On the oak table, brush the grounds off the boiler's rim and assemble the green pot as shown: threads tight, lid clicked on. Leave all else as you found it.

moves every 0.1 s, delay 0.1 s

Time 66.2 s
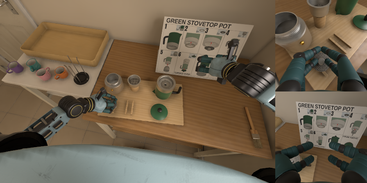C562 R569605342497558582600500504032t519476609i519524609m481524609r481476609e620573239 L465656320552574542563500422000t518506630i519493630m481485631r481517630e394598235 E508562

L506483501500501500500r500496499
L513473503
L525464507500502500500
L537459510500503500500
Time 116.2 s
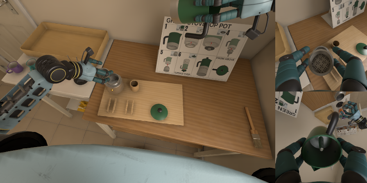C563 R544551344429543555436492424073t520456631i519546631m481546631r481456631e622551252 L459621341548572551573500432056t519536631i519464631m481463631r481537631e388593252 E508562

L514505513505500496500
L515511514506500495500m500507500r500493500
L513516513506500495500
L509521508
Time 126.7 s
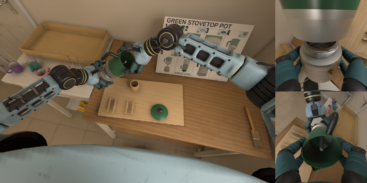C563 R484611344430570513480463590073t520456631i519545631m481546631r481456631e583572289 L457637347543571555534544417086t519550631i519448631m481446631r481553632e386589257 E508562

R498501498500499501500
R495503498
R493505498499499502500
R492506498
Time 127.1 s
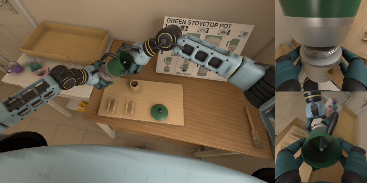C563 R482612344430570512479463590073t520456631i519545631m481546631r481456631e582573290 L457637347543571555534544417086t519550631i519448631m481446631r481553632e386589257 E508562

R493507499
R494506499
R495505499
R495504499
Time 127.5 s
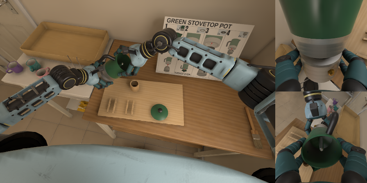C563 R480615344429570512479463591073t520456631i519545631m481546631r481456631e580574290 L457637347543571555534544417086t519550631i519448631m481446631r481553632e386589257 E508562

R496504499
R497503499
R498501499
R499500498
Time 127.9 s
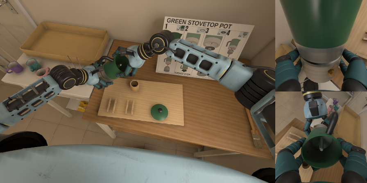C563 R478616345429570512479463591073t520456631i519545631m481546631r481456631e578575290 L457637347543571555534544417086t519550631i519448631m481446631r481553632e386589257 E508562

hold
hold
R500499498496504501500
R500499498490510502500
R500499498480521504500
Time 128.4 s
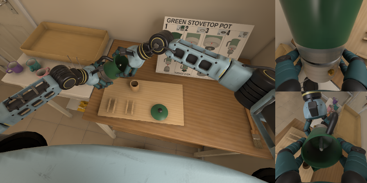C563 R478616345430570512484467593073t520456631i519545631m481546631r481456631e577575290 L456637347543572555534544417086t519550631i519448631m481446631r481553632e386589257 E508562

R500499498471530505500
R500499498463538506500
R500499498458542507500e497497502
R500499498455545508500
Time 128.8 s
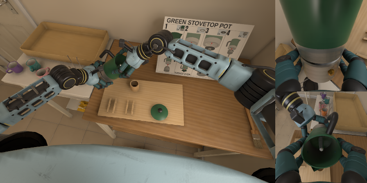C563 R478616345431571513519501598073t520457631i519545631m481546631r481456631e577575291 L456637347543572555534544417086t519550631i519448631m481446631r481553632e386589257 E508562

R500499498454546508500
R499499498454546507500
R499498498455546507500
R499498498455546507500
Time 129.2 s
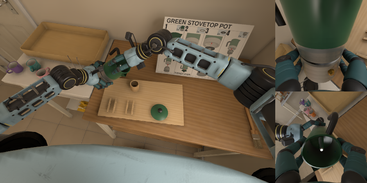C563 R478617345432573512567554551073t520457631i519546631m481546631r481456631e576574291 L456638347543572555534544417086t519550631i519448631m481446631r481553632e386589257 E508562

R500498498455546508500
R500499499455546508500
R500499499454546508500
R500499499454546508500
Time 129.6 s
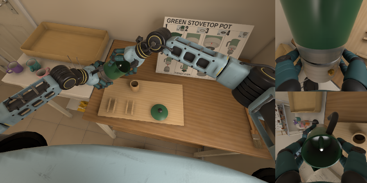C563 R478617345433573511572568484073t520457631i519546631m481546631r481456631e576574291 L456638347543572555534544417086t519550631i519448631m481446631r481553632e386589257 E508562

R500499499455546508500
R500499499455546508500t498531494i501450486m501450486r501549485
R501499499455546507500i501450486m501450486r501549485
R501498498455547507500i501450486m501450486r501549485
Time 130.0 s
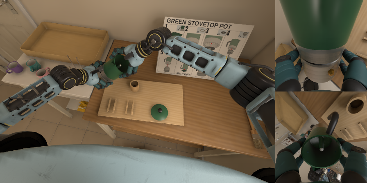C563 R478617345432573508538544418073t520457631i519546631m481546631r481456631e575575291 L456638347543572555534544417086t519550631i519448631m481446631r481553632e386589257 E508562

R502498498455547507500i501450486m501450486r501549485
R502498498455546508500
R503498498455546508500
R503497498455546507500
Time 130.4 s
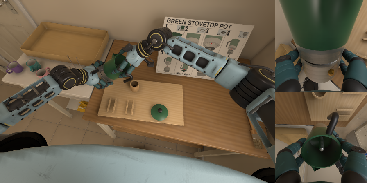C563 R478617345431572507482492402073t519456631i519545631m481546631r481456631e575575291 L457637347543571555534544417086t519550631i519448631m481446631r481553632e386589257 E508562

R503497498455546507500
R503497498455545508500
R504496498455545508500
R504496498458542507500
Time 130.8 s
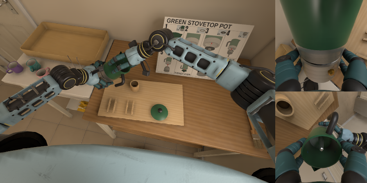C563 R478616345429570508435440453073t519456631i519545631m481546631r481456631e576576290 L457637347543571555534544417086t519550631i519448631m481446631r481553631e386589257 E508562

R504495498462538506500 Lr500448491
R504496498471529505500
R504496498480520504500
R503496498489511503500
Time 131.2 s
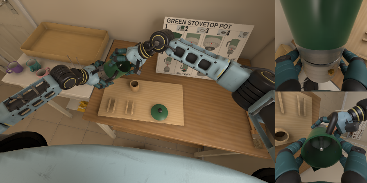C563 R479616345429570509430428503073t519456631i519545631m481546631r481456631e577576290 L457637347543571555534544417086t519550631i519448631m481446631r481553631e386589257 E508562

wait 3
L499501499t499475499i500541496m500542497r500460497
Lt500492500i500514501m500514501r500486501
Lt500501500i500499500m500499500r500501500
Lt500503500i500497500m500497500r500503500
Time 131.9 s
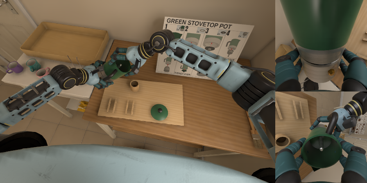C563 R478616345429569509432428513073t519456631i519545631m481546631r481456631e577577290 L457637347543571555533544417088t519551631i519447631m481445631r481554631e386589257 E508562

Lt500504500i500495500m500495500r500504500
Lt500511501i500487500m500489500r500511500
Lt500513500m500491500
Li500493500m500495500r500507500
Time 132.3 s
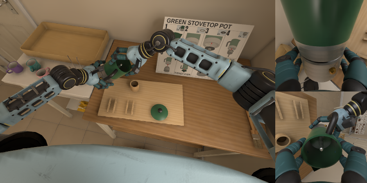C563 R479616345429570509432428513073t519456631i519545631m481546631r481456631e577576290 L457637347543571555534544417111t519563632i519435631m481435631r481564631e386589257 E508562

Lt499503500r500502500
Lt499500500
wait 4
R502498498501499501500
R502498498505495501500
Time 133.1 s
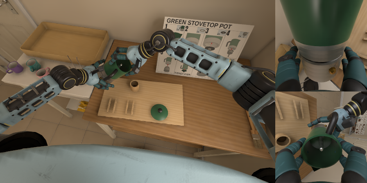C563 R479616345429570509431428512073t519456631i519545631m481546631r481456631e577576290 L457637347543571555534544417112t518566631i519434631m481434631r481567631e386589257 E508562

R502498499512488500500
R501497499523477498500
R500497499533467496500
R500497498541459495500
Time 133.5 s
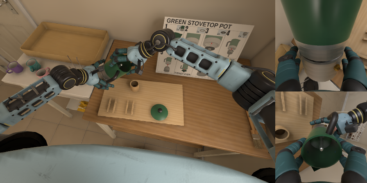C563 R479616345429570508430430487073t519456631i519545631m481546631r481456631e577576290 L457637347543571555534544417112t518566631i519434631m481434631r481567631e386589257 E508562

R500498498546454495500 L501499498
R501498499548451494500
R501498499549450494500
R501498498549450494500
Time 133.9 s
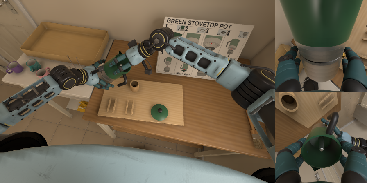C563 R479616345430571507460469414073t519456631i519545631m481546631r481456631e576576291 L457637347543571555534544417112t518566631i519434631m481434631r481567631e386589257 E508562

R500498498549450494500
R500497498549450494500
R500497498550450494500
R500498498550450494500
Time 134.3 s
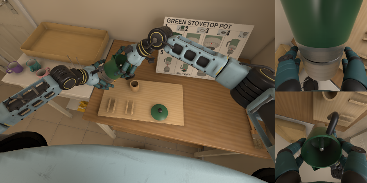C563 R478616345432573507520528406073t519456631i519546631m481546631r481456631e575575291 L457637347543571555534544417112t518566631i519434631m481434631r481567631e386589257 E508562

R501498498550450494500
R501498498549450494500
R501498498549450494500
R501498497549450494500
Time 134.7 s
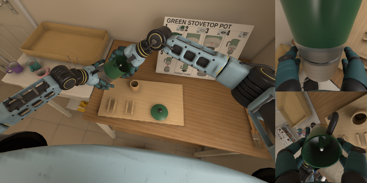C563 R478616345433574510567566466073t519456631i519546631m481546631r481456631e575574291 L457637347543571555534544417112t518566631i519434631m481434631r481567631e386589257 E508562

R501498497549450495500
R501498498549450495500
R501499498549450494500 Lt500495500i500505500m500505500r500495500
R501499498550450494500
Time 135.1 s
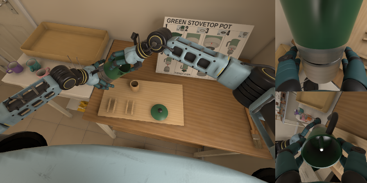C563 R478616345432573512567555549073t519456631i519546631m481546631r481456631e576574291 L457637347543571555534544417112t518565631i519435631m481435631r481565631e386589257 E508562

R501499498549451494500 Lt500496500r500495500
R502499498546453495500 Lt500496500i500504500m500504500r500496500
R502499498542457495500 Lt500496500i500504500m500504500r500496500
R502498498533467497500 Lt500496500i500504500m500504500r500496500
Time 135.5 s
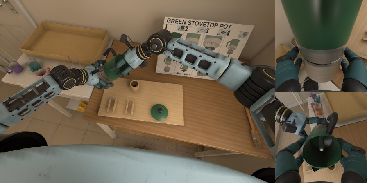C563 R478617344431571512530513594073t519456631i519545631m481546631r481456631e577574291 L457637347543571555534544417104t518559631i519440631m481440631r481560631e386589257 E508562

R501498499523477498500 Lt500496500i500504500m500504500r500496500
R501498499512487500500 Lt500496500i500504500m500504500r500496500
Lt500496500i500504500m500504500r500496500
Lt500496500i500504500m500499500r500501500
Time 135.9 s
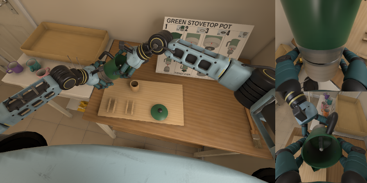C563 R478617345430570512503486599073t519456631i519545631m481546631r481456631e577575291 L457637347543571555534544417093t518554631i519445632m481444631r481556631e386589257 E508562

Lt500501500i500504500
Lt501500500i500501500m500502500r500498500
Lt500486501i500519501m500522502r500478502
Lt500472500i500538498m500542498r500458498
R501498498500501501500 Lt500463497i500552491m500554491r500445492
R501498498496505502500
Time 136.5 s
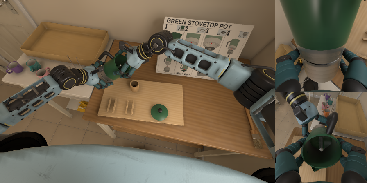C563 R478617345430570512503486599073t519456631i519545631m481546631r481456631e577575291 L457637347543571555533544417086t519552631i519449632m481447632r481554632e386589257 E508562

R501497498490511502500
R501497498480521504500
R501497498471530505500
R501498498463538507500
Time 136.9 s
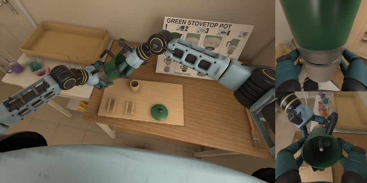C563 R478617345431571512520502598073t519456631i519545631m481546631r481456631e577575291 L457637347543571555533544417086t519551631i519449632m481447632r481554632e386589257 E508562

R501497498458542507500
R501497498456545508500
R501497498455546508500
R501497498455546508500
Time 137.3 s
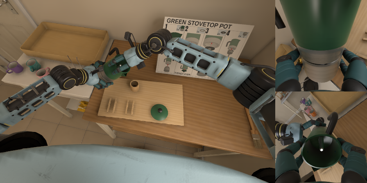C563 R478617345432572512566552554073t519457631i519546631m481546631r481456631e576574291 L457637347543571555533544417086t519551631i519449632m481447632r481554632e386589257 E508562

R501497498455546508500
R501497498455546508500
R501498498455546508500
R501498499455546508500
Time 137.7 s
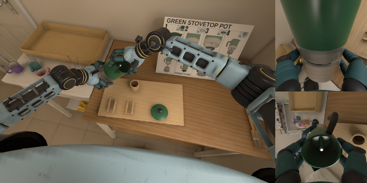C563 R478617345433574510571567477073t519456631i519546631m481546631r481456631e575574291 L457637347543571555533545417086t519551631i519449632m481447632r481554632e386589257 E508562

R501498499455546508500
R501498499456546508500
R501498499456546508500
R502498498456546508500
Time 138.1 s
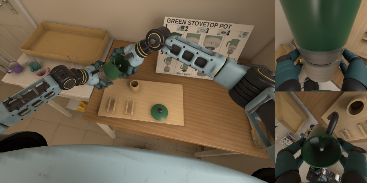C563 R477617345433574508540545420073t519456631i519546631m481546631r481456631e574575292 L457637347543571555533545417086t519551631i519449632m481447632r481554632e386589257 E508562

R502498498456546508500
R502498499456546508500
R502498499457544507500
R502498499461540506500
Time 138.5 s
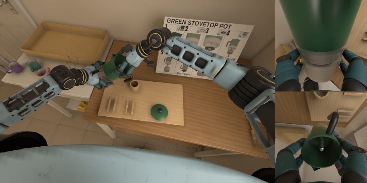C563 R478617345431572507478488403073t519456631i519545631m481546631r481456631e574576291 L457637347543571555533544417086t519551631i519449632m481447632r481554632e386589257 E508562

R502498498466535506500
R502498498471530505500
R502498498475525505500
R502498498479521504500
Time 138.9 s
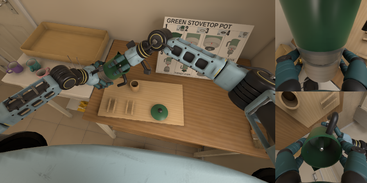C563 R478617345430571507448456427073t519456631i519545631m481546631r481456631e574577291 L457637347543571555533544417086t519551631i519449632m481447632r481554632e386589257 E508562

R502498498482518504500
R501498498486515503500
R501498498490511503500
R501498498494506502500
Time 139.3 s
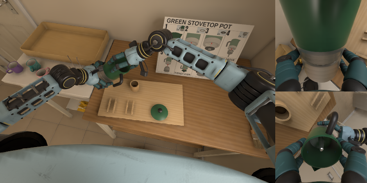C563 R478617345429570508436441450073t519456630i519545631m481546631r481456631e575577290 L457637347544572554533543416086t519551631i519449632m481447632r481554632e386588257 E508562

hold
hold
Rt500524497i499462493m499461493r499539492
Rt500508500i500487500m500486500r500514500
R501498498498503501500t500499501i500501500m500501500r500499500
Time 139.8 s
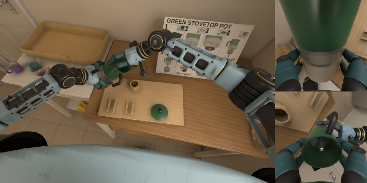C563 R478617345429570508436441451073t519456630i519545631m481546631r481456631e575577290 L457637347544572553532543415086t519551631i519449632m481447632r481554632e385588258 E508562

Rt500497501i500503500m500503500r500497500
R502499498498502501500t500496501i500505500m500505500r500496500
Rt499486500i500515500m500517500r500485500
Rt499484499m500512500r500483499
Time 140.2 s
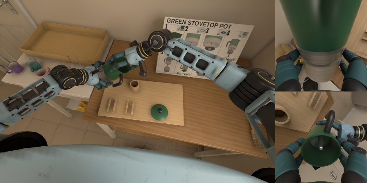C563 R478617345429570508435439454088t519448632i519552631m481552632r481449631e575577290 L457638347543571555533544417086t519551631i519449632m481447632r481554632e386589257 E508562

Rt499490499i500508499r500488499
Rt500499500i500502500r500497500
hold
Rr500502500
hold
Rr500501500
Li501551491m501553491r501448492
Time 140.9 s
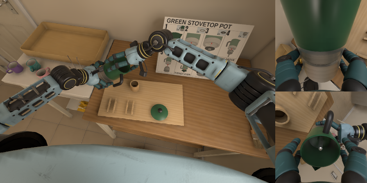C563 R478617345429570508435439454105t519440631i519561631m481560631r481440631e575577290 L457638347543571555533544417086t519551631i519449632m481447632r481554632e386589257 E508562

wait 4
R504496498
R508492497
R515485497502499500500
R523479496505498499500 L501498498500499499500
R532473496512494496500e530484495 L503501497501496496500
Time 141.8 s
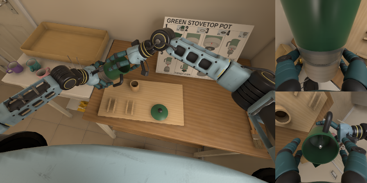C563 R480615345429570508435440454105t519440631i519561631m481560631r481440631e577576290 L457638347543571555533544417086t519551631i519449632m481447632r481554632e386589257 E508562

R540469496521490493500 L506505497502492491500
R546467497532485488500 L510512495503485482500
R551466498540481484500 L513517495505479474500
R554467499544478480500 L515524493506474466500i501551491m501553491r501448492
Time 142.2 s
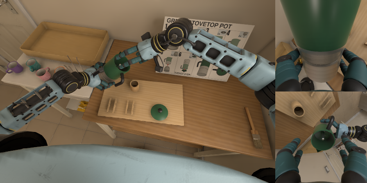C563 R493605344433572517437457435105t519440631i519561631m481560631r481440631e590570287 L458640347545566561545542421086t519551631i519449632m481447632r481554632e389593252 E508562

R556468499545477476500 L515529492507473462500i501551491m501553491r501448492
R556469500543477472500 L513530492506476462500i501551491m501553491r501448492
R556469500542477469500 L510528493505480466500i501551491m501553491r501448492
R556469501540477466500 L507523495504486475500i501551491m501553491r501448492
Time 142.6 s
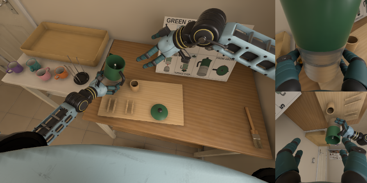C563 R514592346447573544459523412105t519440631i519561631m481560631r481440631e607560276 L464650346546538580582515445086t519551631i519449632m481447632r481554632e407607236 E508562

R556470502538478463500 L504519497503491484500i501551491m501553491r501448492
R556470502535479460500e525476468 L501512498502496492500i501551491m501553491r501448492
R555470502533480458500 L500507498i501551491m501553491r501448492
R555470502530481456500 Li501551491m501553491r501448492
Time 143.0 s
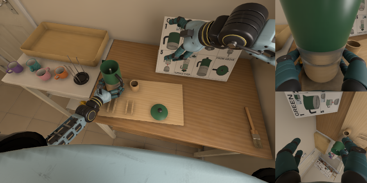C563 R532583347462568563497567425105t519440631i519561631m481560631r481440631e615554267 L465656346544526586589500455086t519551631i519449632m481447632r481554632e410609236 E508562

R555470502528483454500 Li501551491m501553491r501448492
R556471503525484451500 Li501551491m501553491r501448492
R556471503523486449500 Li501551491m501553491r501448492
R555471503520488448500 Li501551491m501553491r501448492
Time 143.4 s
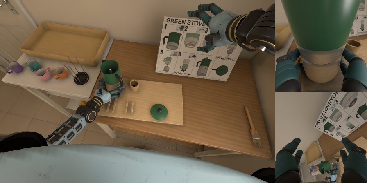C562 R552572348481558579552574457105t519440631i519561631m481560631r481440631e621548256 L465656346544526586589501454086t519551631i519449632m481447632r481554632e410609237 E508562

R554471502517490448500 Li501551491m501553491r501448492
R550473502514492450500 Li501551491m501553491r501448492
R545476502511494455500 Li501551491m501553491r501448492
R534481502508496464500 Li501551491m501553491r501448492
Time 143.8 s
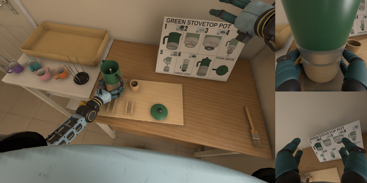C562 R572562350502544590592534481105t519440631i519561631m481560631r481440631e624547246 L465656346544526586589501454086t519551631i519449632m481447632r481554632e410609237 E508562

R524487501505498475500 Li501551491m501553491r501448492
R513493500503500486500 Li501551491m501553491r501448492
Li501551491m501553491r501448492
Li501551491m501553491r501448492
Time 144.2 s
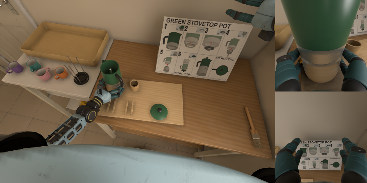C562 R583557351513534593599500486105t519440631i519561631m481560631r481440631e624547241 L465656346544526586589501454086t519551631i519449632m481447632r481554632e410609237 E508562

Li501551491m501553491r502448492
Li502551491m501553491r502448492
Li502551491m502553491r502448492
Li502551491m502553491r502448492
R498499500 Li502551491m502553491r502448492
R497499500 Li502551491m502553491r502448492
R497499500 Li502551491m502553491r502448492
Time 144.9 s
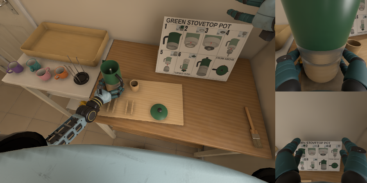C562 R583557351513534593599500486105t519440631i519561631m481560631r481440631e624547242 L465656346544526586589501455086t519551631i519449632m481447632r481554632e410609237 E508562

Li502551491m502553491r502448492
Li502551491m502553491r502448492
Li502551491m502553491r502448492
Li502551491m502553491r502448492
Lt500480500i501529499m501531500r501470500
Lt500498500i500503500m500503500r500497500
Lt500502500i500498500m500498500r500502500
Lt500504500i500496500m500496500r500504500
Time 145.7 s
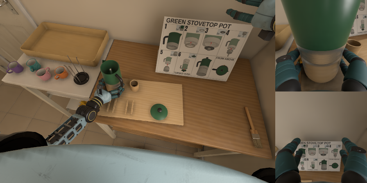C562 R583557351513534593599500486105t519440631i519561631m481560631r481440631e624547242 L465656346544526586589501455090t519553631i519447631m481445631r481556631e410609237 E508562

Lt500510500i500491500m500491500r500509500
Lt500513500i500487500m500490500r500510500
Lt500509500i500490500r500507500
Lm500497500
